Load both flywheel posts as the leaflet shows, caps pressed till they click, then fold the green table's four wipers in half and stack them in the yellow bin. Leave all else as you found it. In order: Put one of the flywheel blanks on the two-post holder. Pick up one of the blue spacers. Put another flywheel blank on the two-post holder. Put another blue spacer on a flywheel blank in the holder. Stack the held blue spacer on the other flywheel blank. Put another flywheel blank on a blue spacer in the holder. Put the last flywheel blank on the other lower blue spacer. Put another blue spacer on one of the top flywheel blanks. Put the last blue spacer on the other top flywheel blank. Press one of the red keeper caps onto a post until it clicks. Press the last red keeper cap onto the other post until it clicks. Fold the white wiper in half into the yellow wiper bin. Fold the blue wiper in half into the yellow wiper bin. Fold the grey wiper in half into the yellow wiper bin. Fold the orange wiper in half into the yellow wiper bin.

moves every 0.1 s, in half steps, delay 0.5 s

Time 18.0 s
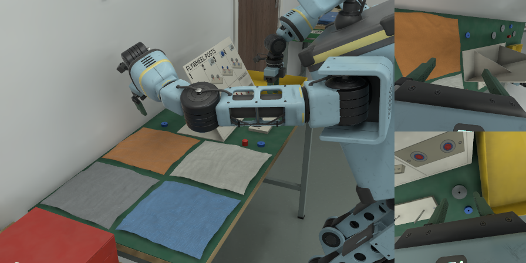C527 R572663658500600500547500588060e634562666 L462630577515585550565453560110e499597489

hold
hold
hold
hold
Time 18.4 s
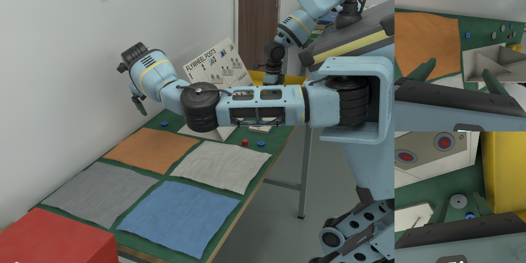C527 R572671658500600500547500588060e630565666 L462630577515585550565453560110e499597489

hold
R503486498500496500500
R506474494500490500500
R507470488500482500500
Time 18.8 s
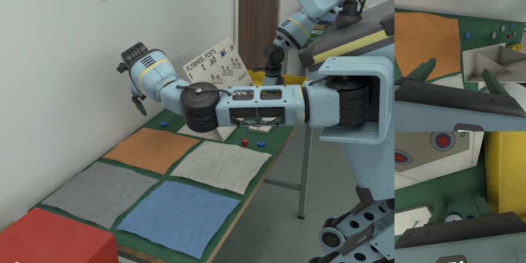C527 R571674657500600500547500588060e628566666 L462630577515585550565453560110e499597489

R508472487500476500500
R509482484500472500500
R509494484500470500500
R509500484500470500500
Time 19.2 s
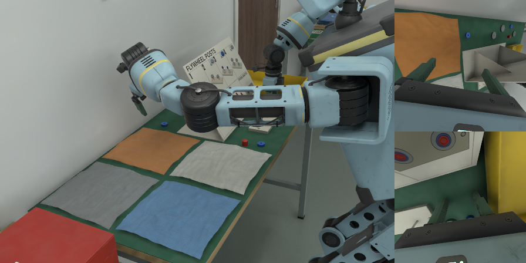C527 R572673657500600500546500589060e629566666 L462630577515585550565453560110e499597489

R509500484500470500500
R510500486500470500500
R510500486500470500500
R509500484500470500500
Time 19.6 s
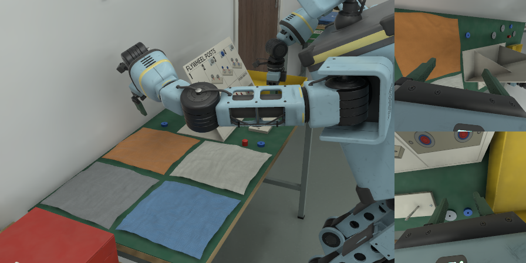C527 R574667655500600500530500595060e633563666 L462630577515585550565453560110e499597489

R509498484500470500500
R509498484500470500500
R509500484500470500500
R509500484500470500500
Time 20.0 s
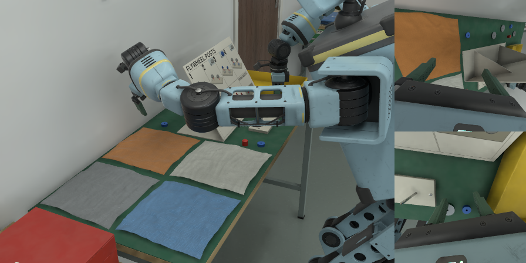C527 R576667651500600500507500600060e635563666 L462630577515585550565453560110e499597489

R508500487500472500500
R508500490500476500500
R504500492500484500500
R502500496500492500500
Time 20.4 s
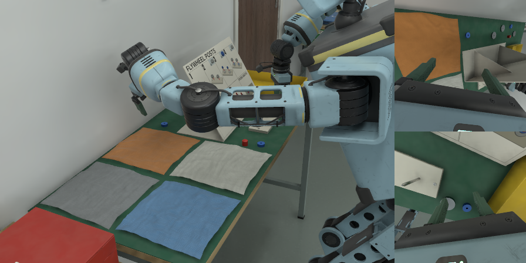C527 R578667648500600500484500599060e636563666 L462630577515585550565453560110e499597489

R501500497
hold
hold
hold
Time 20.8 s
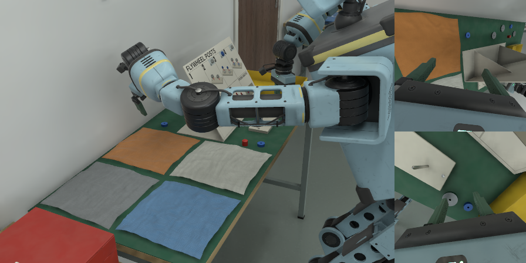C527 R580667645499600500463500593060e637563666 L462630577515585550565453560110e499597489

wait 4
R508506490
R513512479
R515514476
R515514476
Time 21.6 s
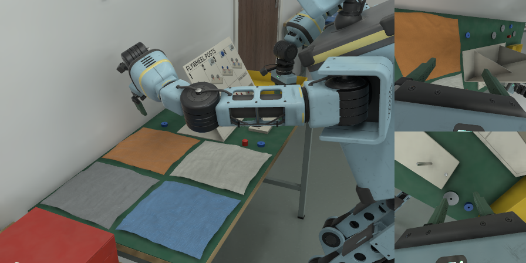C527 R580666644499600500460500592060e637563666 L462630577515585550565453560110e499597489

R509516484
R502518496
R500520500
R500518500
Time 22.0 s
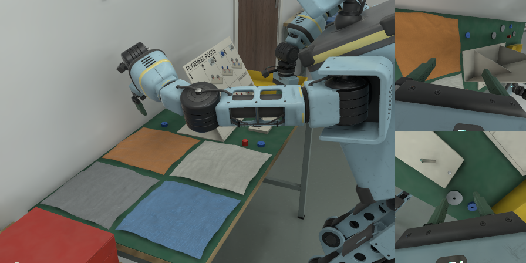C527 R582668641500600500460500592060e637563666 L462630577515585550565453560110e499597489

R500512500
hold
hold
hold
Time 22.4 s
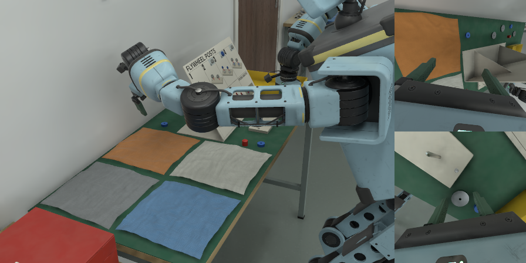C527 R584672639500600500460500592060e635565667 L462630577515585550565453560110e499597489

R498504501
R498506501502500499495
hold
R499506503501500502495
R498506504501500502495
hold
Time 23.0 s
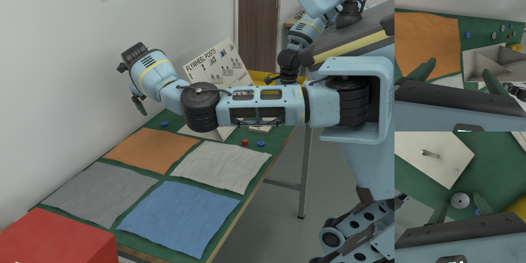C527 R584674639500600500460500592060e633566667 L462630577515585550565453560110e499597489

R498506504503500501495
hold
R499506506500500500495
hold
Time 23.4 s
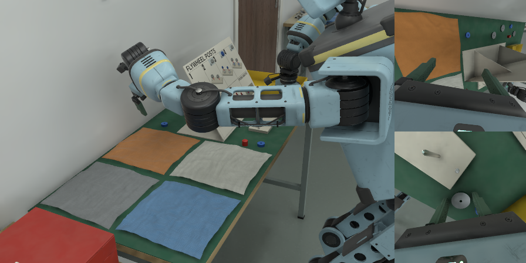C527 R584674638500600500460501592055e633566667 L462630577515585551565453560110e499597489

R498506504503502501495
hold
R498506504500500500495
hold
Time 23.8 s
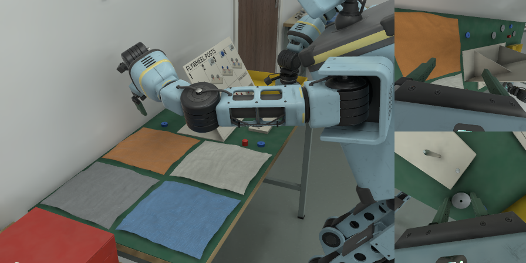C527 R584674638500600500460500591046e633566667 L462630577515585551565453560110e499597489

R498506504503500501504
hold
hold
R498492504501502502500
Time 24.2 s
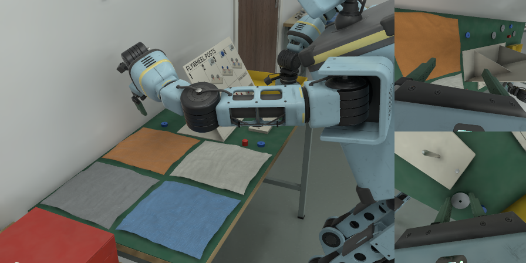C527 R584674638500600500460500592040e633566667 L462630577515585551565453560110e499597489

R498476504501504502500
R497454499500506500500
R496438498500510500500
R488442493500518500500
